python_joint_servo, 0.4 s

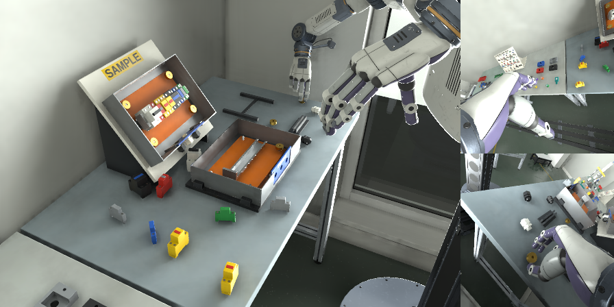R joints 46 82 -95 55 152 -71 -136, 303 -617 31, 0 -1 -100, 17 99 -1, 33, tips 15 23 124, 24 71 125, 6 70 125, -10 40 66, -21 39 60. L joints 11 114 22 122 105 -74 40, 413 334 514, 0 0 -100, -100 0 0, 96, tips 15 12 123, 21 -106 124, 4 -106 125, -13 -107 122, -28 -104 102. Torso joints 780. Base. Camera 624 859 837, -3 -81 -59, -100 3 0
right.servo_j([0.811, 1.433, -1.663, 0.964, 2.653, -1.233, -2.369])
right.gripper.move(0.033)
right.move_thumb(0.015, 0.023, 0.124)
right.move_index(0.024, 0.071, 0.125)
right.move_middle(0.006, 0.070, 0.125)
right.move_ring(-0.010, 0.040, 0.066)
right.move_little(-0.021, 0.039, 0.060)
left.servo_j([0.191, 1.990, 0.386, 2.136, 1.841, -1.289, 0.701])
left.gripper.move(0.096)
left.move_thumb(0.015, 0.012, 0.123)
left.move_index(0.021, -0.106, 0.124)
left.move_middle(0.004, -0.106, 0.125)
left.move_ring(-0.013, -0.107, 0.122)
left.move_little(-0.028, -0.104, 0.102)
torso.move(0.780)
base.move(0.000, 0.000, 0.000)

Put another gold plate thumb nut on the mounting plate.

right.servo_j([0.852, 1.390, -1.762, 0.909, 2.711, -1.227, -2.407])
right.move_middle(0.006, 0.071, 0.125)
left.servo_j([0.193, 1.987, 0.384, 2.139, 1.839, -1.289, 0.702])
torso.move(0.781)
